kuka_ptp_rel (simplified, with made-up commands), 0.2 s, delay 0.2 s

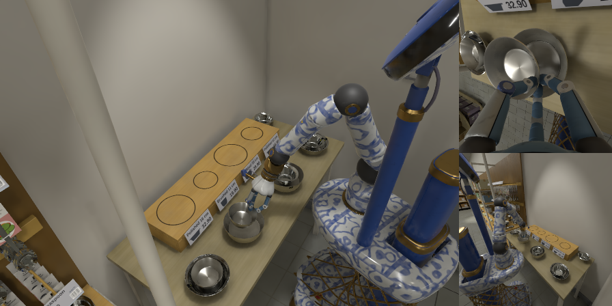R joints -70 20 -25 131 -103 -25 -107, 295 370 117, 5 48 -88, -6 -88 -48, 3, tips 0 -4 145, 9 7 149, -9 11 148. Torso joints 528. Camera -367 872 1107, 65 -41 -65, -57 -82 -5

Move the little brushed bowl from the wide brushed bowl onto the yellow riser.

PTP_REL {A1 -0.09, A2 2.14, A3 -3.83, A4 -5.16, A5 -3.43, A6 -1.50, A7 8.26}
GRIP(4.0)
